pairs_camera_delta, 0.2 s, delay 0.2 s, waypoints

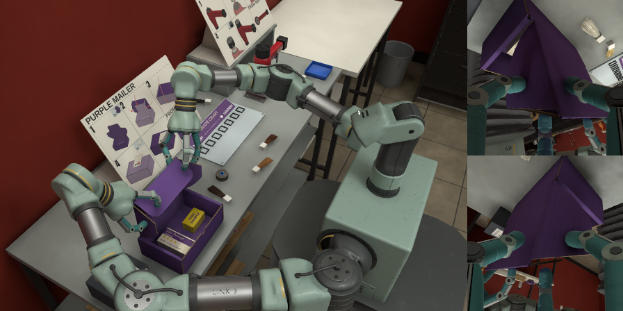R -146 22 1189, -8 98 16, 97 11 -22, 55, tips 0 -36 147, 31 18 147, -30 18 147. L -228 141 1081, 45 33 83, -70 -45 55, 52, tips 0 34 146, 30 -17 146, -29 -17 147. Base. Camera 1849, 0 -71 -70

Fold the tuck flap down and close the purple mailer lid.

R: position x=+16 y=+39 z=-7 rotation rx=-0.5 ry=+0.4 rz=-1.1 grip=-1 thumb thumb_x=+0 thumb_y=+0 thumb_z=+0 index index_x=-1 index_y=-1 index_z=-1 middle middle_x=-1 middle_y=+0 middle_z=+0 | L: position x=+21 y=+15 z=+4 rotation rx=-1.0 ry=+0.8 rz=-0.8 grip=-15 thumb thumb_x=+0 thumb_y=+0 thumb_z=+0 index index_x=-1 index_y=+1 index_z=+0 middle middle_x=+3 middle_y=+3 middle_z=-1 | base forward=+0 left=+0 turn_left=+0.0
